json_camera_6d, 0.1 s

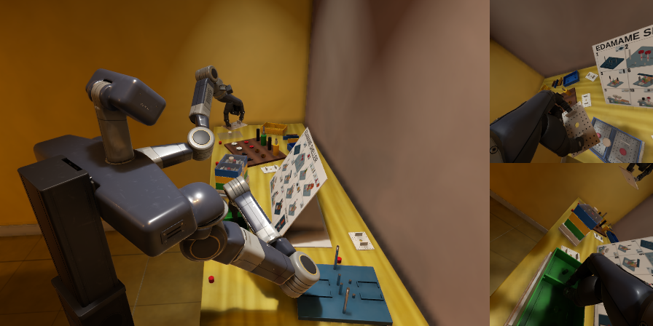R -33 201 1190, 2 86 51, 2 -51 86, 0, tips 15 37 125, 17 51 126, 6 45 64, -10 42 58, -22 41 52. L -45 -177 1370, 2 89 45, -77 30 -56, 34, tips 15 -13 124, 15 -79 125, 6 -45 62, -10 -43 56, -22 -42 51. Base. Camera 795, -2 -89 -46
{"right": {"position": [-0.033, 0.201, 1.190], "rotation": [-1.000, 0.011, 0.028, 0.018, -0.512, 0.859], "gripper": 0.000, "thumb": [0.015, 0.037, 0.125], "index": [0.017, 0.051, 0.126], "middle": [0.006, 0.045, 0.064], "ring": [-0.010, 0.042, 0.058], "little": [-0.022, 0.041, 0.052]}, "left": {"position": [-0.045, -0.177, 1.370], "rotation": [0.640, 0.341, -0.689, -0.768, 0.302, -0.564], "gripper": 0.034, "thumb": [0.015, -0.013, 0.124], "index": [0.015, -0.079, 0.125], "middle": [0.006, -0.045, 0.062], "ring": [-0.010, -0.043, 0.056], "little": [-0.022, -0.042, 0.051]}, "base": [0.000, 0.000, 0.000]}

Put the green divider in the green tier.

{"right": {"position": [-0.033, 0.206, 1.192], "rotation": [-1.000, 0.012, 0.027, 0.017, -0.513, 0.858], "gripper": 0.000, "thumb": [0.016, 0.038, 0.124], "index": [0.017, 0.051, 0.126], "middle": [0.006, 0.045, 0.064], "ring": [-0.010, 0.042, 0.057], "little": [-0.021, 0.041, 0.052]}, "left": {"position": [-0.045, -0.177, 1.371], "rotation": [0.640, 0.341, -0.689, -0.768, 0.302, -0.564], "gripper": 0.018, "thumb": [0.016, -0.026, 0.123], "index": [0.016, -0.066, 0.124], "middle": [0.006, -0.045, 0.063], "ring": [-0.010, -0.043, 0.056], "little": [-0.021, -0.042, 0.051]}, "base": [0.000, 0.000, 0.000]}
